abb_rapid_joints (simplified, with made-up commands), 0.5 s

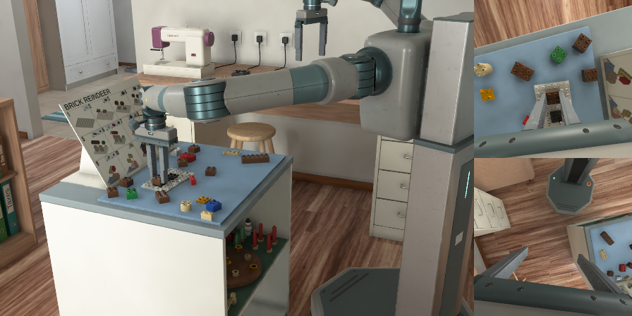R joints 116 33 -89 110 -64 97 -102, 506 -128 330, 0 0 -100, 0 100 0, 128. L joints 87 75 -98 93 89 -79 -55, 536 573 39, 0 0 -100, 96 28 0, 30. Torso joints 597. Camera -719 1439 685, 67 -65 -36, -70 -72 -2
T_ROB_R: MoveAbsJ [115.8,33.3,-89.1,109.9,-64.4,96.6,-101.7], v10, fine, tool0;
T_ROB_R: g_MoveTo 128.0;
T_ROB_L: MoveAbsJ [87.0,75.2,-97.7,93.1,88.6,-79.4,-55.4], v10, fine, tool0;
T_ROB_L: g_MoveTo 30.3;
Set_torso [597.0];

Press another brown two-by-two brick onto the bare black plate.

T_ROB_R: MoveAbsJ [116.0,33.4,-89.0,110.1,-64.3,96.6,-101.6], v10, fine, tool0;
T_ROB_L: MoveAbsJ [87.2,75.6,-97.4,94.0,88.4,-79.8,-54.9], v10, fine, tool0;
T_ROB_L: g_MoveTo 44.3;
